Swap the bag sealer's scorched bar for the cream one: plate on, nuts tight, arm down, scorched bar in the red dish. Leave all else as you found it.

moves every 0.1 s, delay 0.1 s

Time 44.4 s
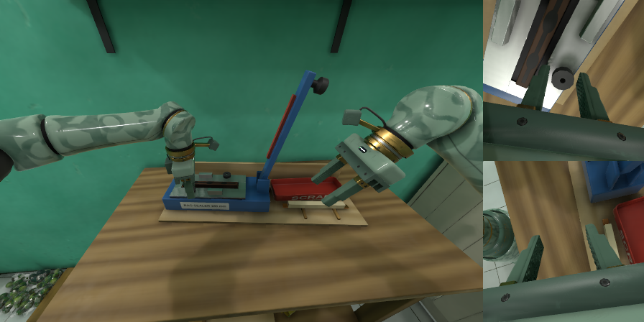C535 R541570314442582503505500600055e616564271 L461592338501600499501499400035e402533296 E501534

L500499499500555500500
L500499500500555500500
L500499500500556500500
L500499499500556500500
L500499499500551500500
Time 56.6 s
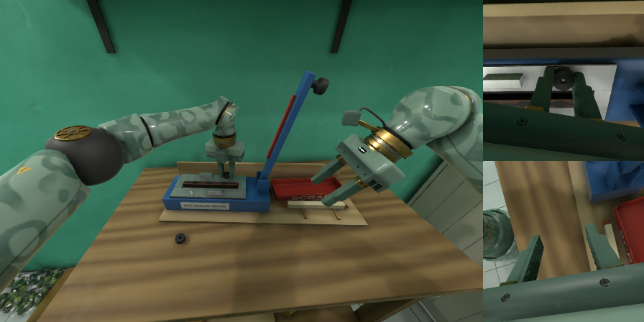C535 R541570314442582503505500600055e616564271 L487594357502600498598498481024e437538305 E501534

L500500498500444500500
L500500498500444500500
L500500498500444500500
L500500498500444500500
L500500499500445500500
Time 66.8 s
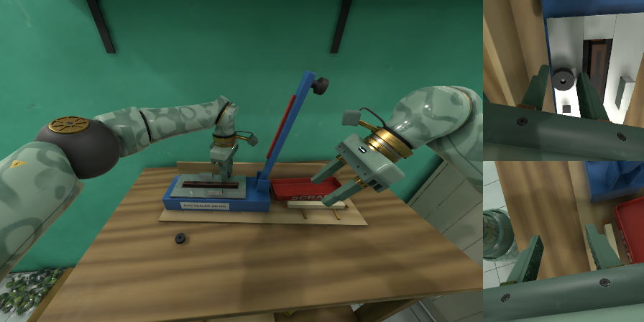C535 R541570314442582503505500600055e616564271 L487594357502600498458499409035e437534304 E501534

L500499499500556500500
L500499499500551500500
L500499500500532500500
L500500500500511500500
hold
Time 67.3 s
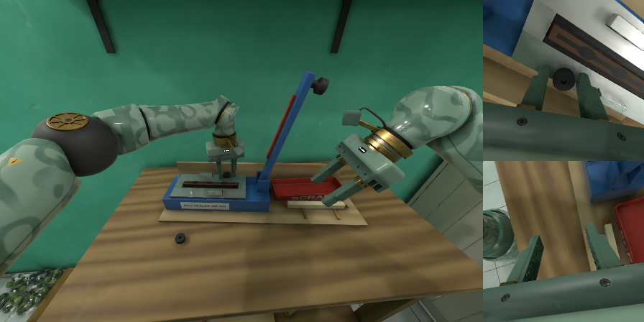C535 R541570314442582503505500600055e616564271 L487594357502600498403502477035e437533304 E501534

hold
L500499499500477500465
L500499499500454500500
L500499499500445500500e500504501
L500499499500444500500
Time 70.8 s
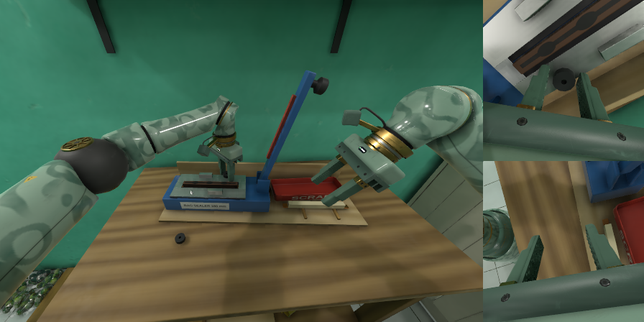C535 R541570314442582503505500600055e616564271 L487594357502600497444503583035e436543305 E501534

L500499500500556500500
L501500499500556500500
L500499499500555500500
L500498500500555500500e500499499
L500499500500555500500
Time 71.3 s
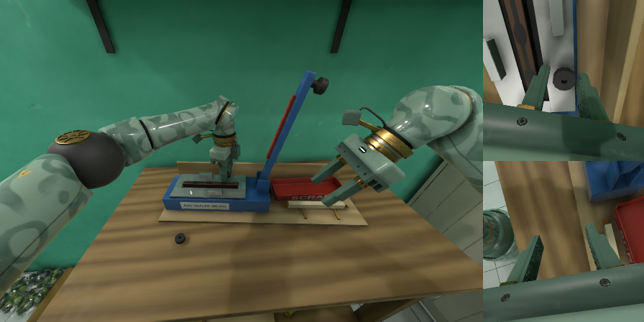C535 R541570314442582503505500600055e616564271 L487593357502600498553501585035e436540305 E501534

L500500499500555500500
L500499499501555500500
L500499500501556500500
L500499500500556500500
L500499499500556501500
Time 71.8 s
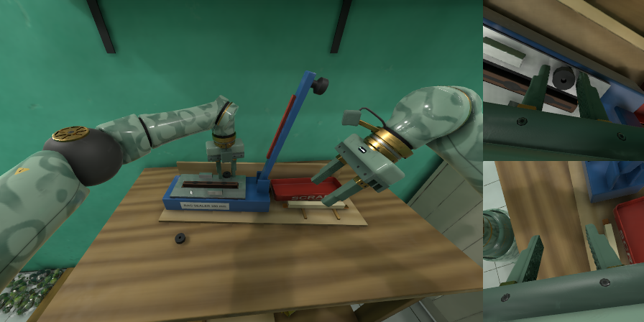C535 R541570314442582503505500600055e616564271 L487593357502600498600498497035e436538305 E501534

L500499499500555500500
L500499499500555500500
L500499500500554500500
L500499500500555500500
L500500500500555500500
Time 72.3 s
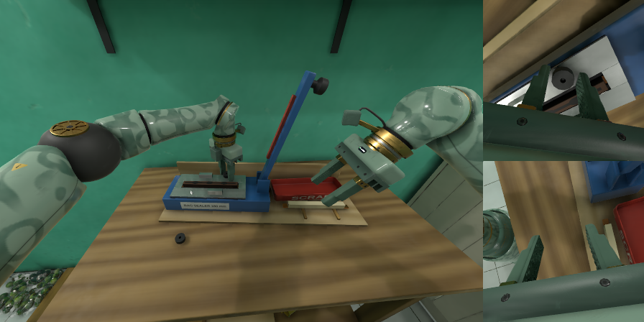C535 R541570314442582503505500600055e616564271 L487593357502600498557497418035e437536304 E501534

L500500499500556501500
L500499499500556501500
L500499499500556500500
L500499500500555500500
L500499499500555500500
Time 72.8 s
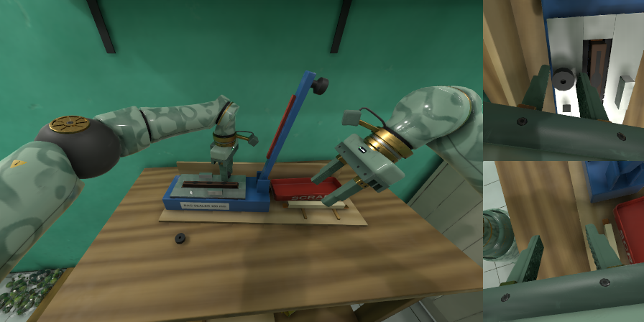C535 R541570314442582503505500600055e616564271 L487593357502600498457499410035e437534304 E501534

L500499499500556500500
L500499499500552500500
L500499500500533501500
hold
hold
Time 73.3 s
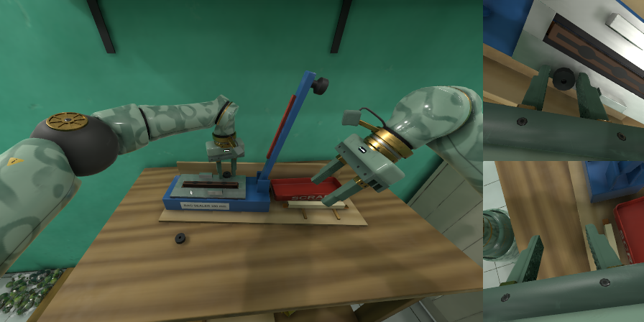C535 R541570314442582503505500600055e616564271 L487593357502600498403501477035e438533304 E501534

L500500499
L500500499500496500465
L500499499500477499500
L501499499500456499500
L500499499500446499500
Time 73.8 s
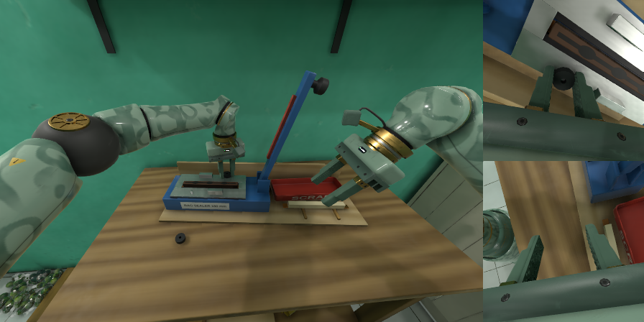C535 R541570314442582503505500600055e616564271 L487594357502600498406501465025e438533304 E501534

L500499499500445499500e497506501
L500499499500444499500
L501499499500444499500
L501499499501445499500
L500499499501446499500
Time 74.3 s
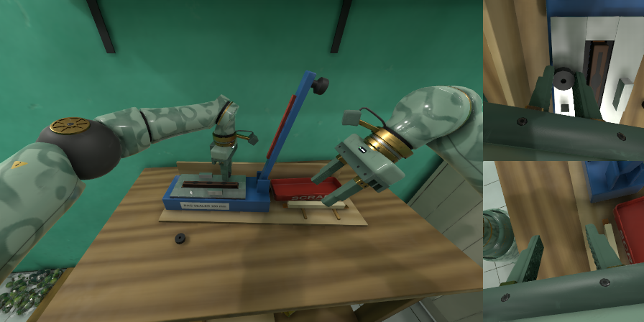C535 R541570314442582503505500600055e616564271 L487593357502600498483498402025e437535304 E501534

L500499499500444499500
L500499499500444500500
L500499499500444500500
L500499499501445500500
L500499499501444500500
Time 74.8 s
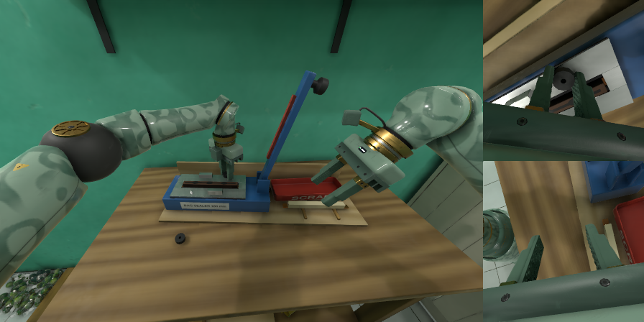C535 R541570314442582503505500600055e616564271 L487593357502600498582497443025e437537305 E501534

L500499499500444500500
L500499499500444500500
L500499499500445500500
L500499499500444500500
L500499499500445500500
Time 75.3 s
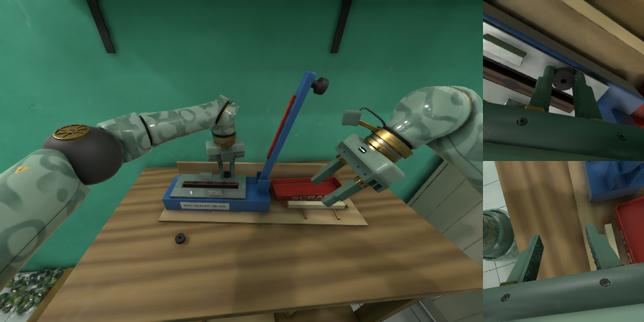C535 R541570314442582503505500600055e616564271 L487593357502600498591499542025e437538305 E501534

L500499499500444500500e499508500
L500499499501445500500
L500500499501444500500
L500500499500445499500
L500500499500444499500
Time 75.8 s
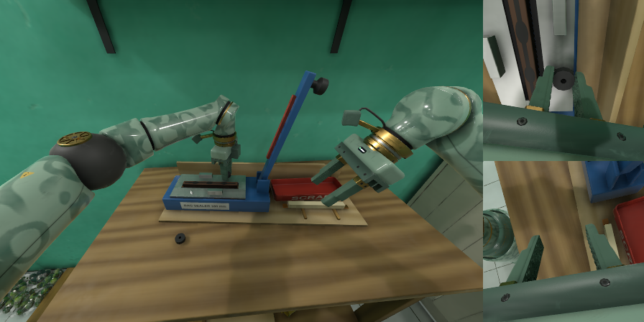C535 R541570314442582503505500600055e616564271 L487593357501600498519502598025e436541305 E501534

L500500499500444499500
L500500499501445500500
L500500499501448500500
L500500499500468500500
L500500499500488500500
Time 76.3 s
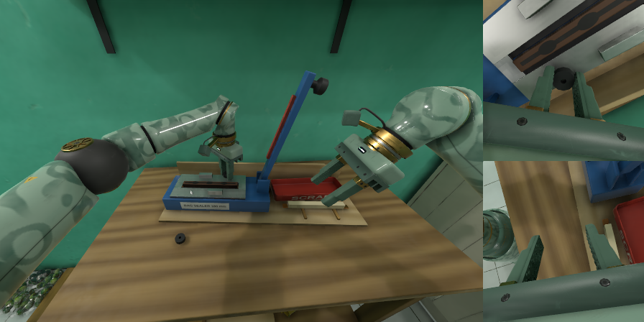C535 R541570314442582503505500600055e616564271 L487593357502600498426503568025e436544305 E501534

hold
hold
L500500499500524500510
L500500499500547500500
L499499500500555500500
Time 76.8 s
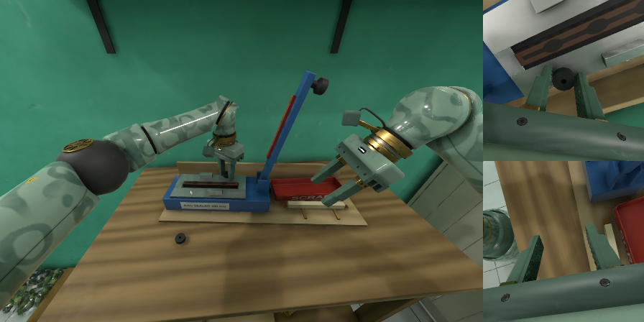C535 R541570314442582503505500600055e616564271 L487593357502600498429503570035e436544305 E501534

L500499500500555500500
L500499500500555500500
L500499499500556500500
L500499499500555500500
L500499499500555500500
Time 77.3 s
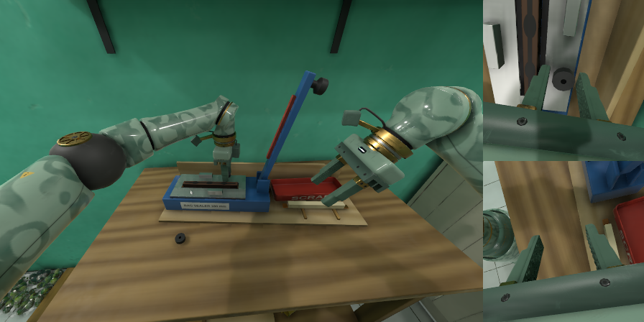C535 R541570314442582503505500600055e616564271 L487594357502600498524502597035e436541305 E501534

L500499500500556500500
L500499500500555500500
L500499500501555500500
L500499499501555500500
L500499499500556500500
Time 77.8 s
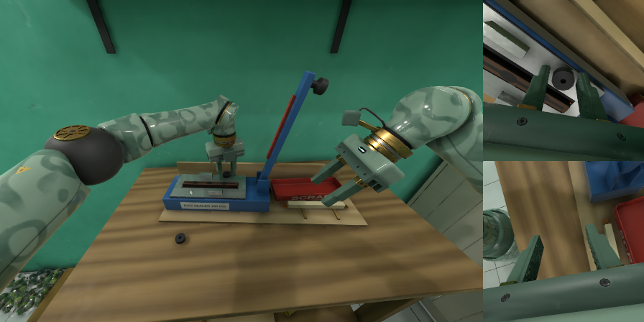C535 R541570314442582503505500600055e616564271 L487593357502600498596499528035e436538305 E501534

L500499499500556501500
L500499500500555501500
L500499500500555500500
L500499499500556500500e498501500
L500499499500556500500
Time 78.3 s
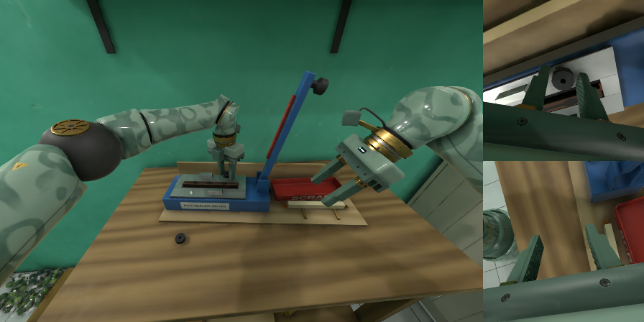C535 R541570314442582503505500600055e616564271 L487593357502600498565498424035e437536304 E501534

L500500499500556500500
L500499500500555500500
L500499499500555501500
L500499500500555501500
L500500499500555500500
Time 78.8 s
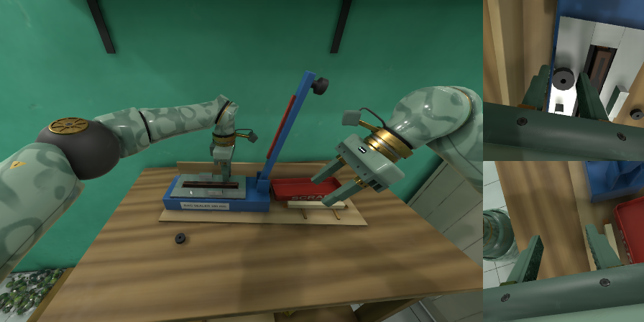C535 R541570314442582503505500600055e616564271 L487593357502600498477499403035e437535304 E501534

L500499499500556500500
L500499499500555501500
L500499500500552501500
L500499500499532500500
L500500499499512500500
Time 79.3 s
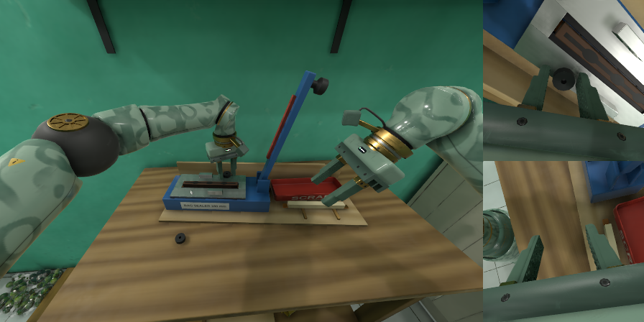C535 R541570314442582503505500600055e616564271 L487593357502600498405501468035e437533304 E501534

L500500499
hold
L500499500501496500465
L500499500501477500500
L500499500500456500500
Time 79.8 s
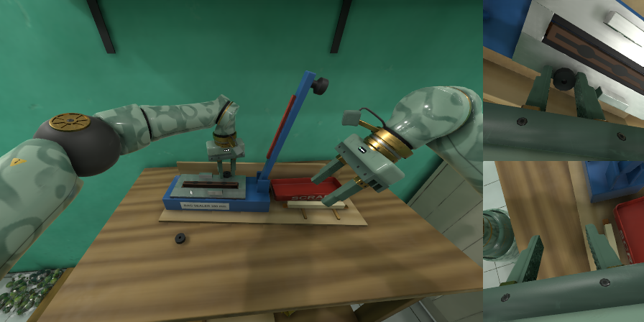C535 R541570314442582503505500600055e616564271 L487593357502600498404501472024e438533304 E501534

L500499500500446499500
L500499500501444499500
L500499500501445500500
L500499500501444500500
L500499500501444499500
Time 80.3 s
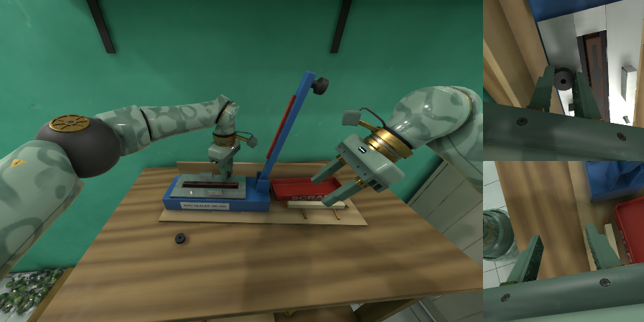C535 R541570314442582503505500600055e616564271 L487593357502600498471498404024e438534304 E501534

L500499499501444500500
L500499499501444500500e497506501
L500499499501445500500
L500499499501444500500
L500499499501444500500
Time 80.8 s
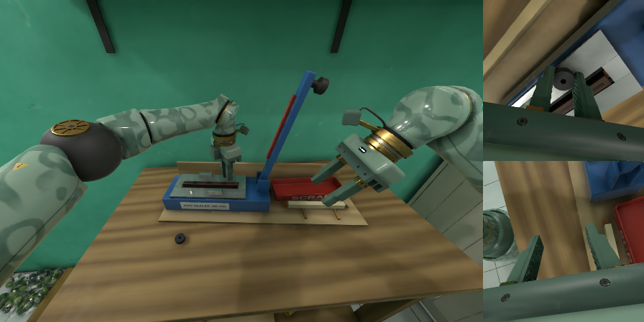C535 R541570314442582503505500600055e616564271 L487593357502600497560497420024e437536304 E501534

L500499499501445500500
L500499499501444500500
L500499499501445500500
L500500499501445500500
L500500499501444500500
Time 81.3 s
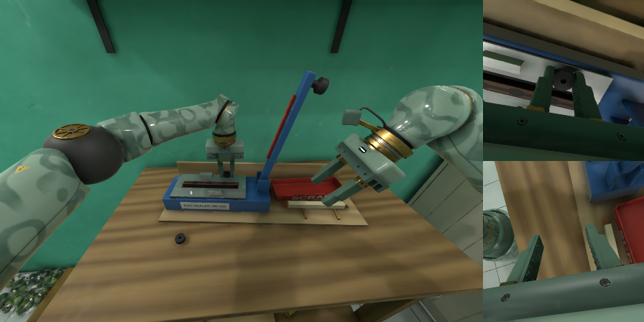C535 R541570314442582503505500600055e616564271 L487593357502600498599498512024e437538305 E501534

L500500499500444500500
L500499499500445500500
L500498499501444500500
L500497499501444500500
L500497499500445500500
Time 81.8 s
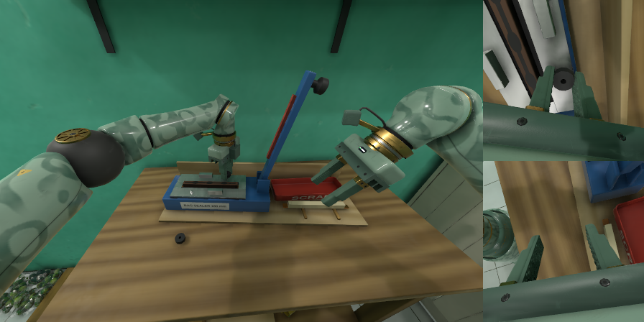C535 R541570314442582503505500600055e616564271 L487593357502600498529501596024e436540305 E501534

L500498499500445500500
L500498500500444500500
L500498499500444500500
L500498499500449499500e499508500
L500498499501467500500
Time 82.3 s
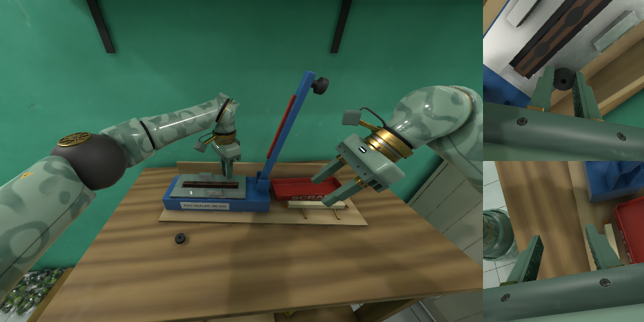C535 R541570314442582503505500600055e616564271 L487592357502600498440503580024e437541305 E501534

hold
hold
hold
L499493500
L498487498500503500500
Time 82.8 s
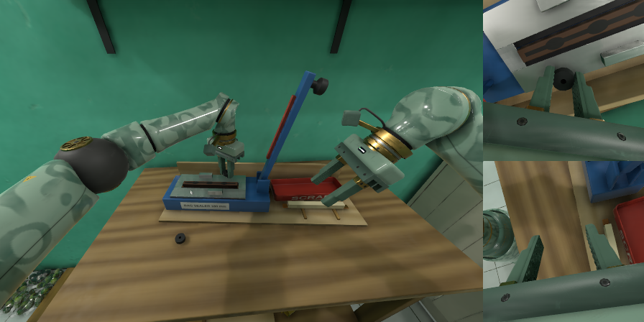C535 R541570314442582503505500600055e616564271 L487592357501600498420502560024e436543305 E501534

L496486487500520500500
L493490474499539499500
L490495465499547499500
L489498460499549500500
L488500457499550500500
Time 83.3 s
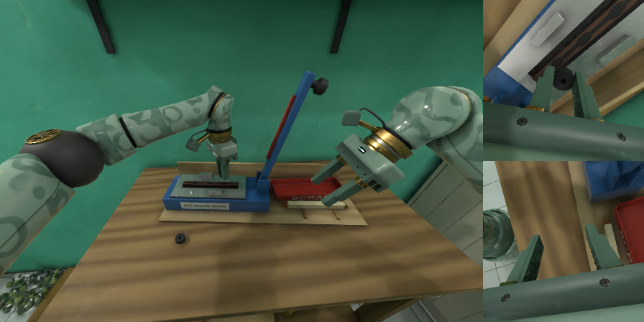C535 R541570314442582503505500600055e616564271 L484586348502600499456502590024e426539304 E501534

L488500457499550500500
L488500458499549500500
L489501457499550500500
L490508459499550500500
L491517463500550500500
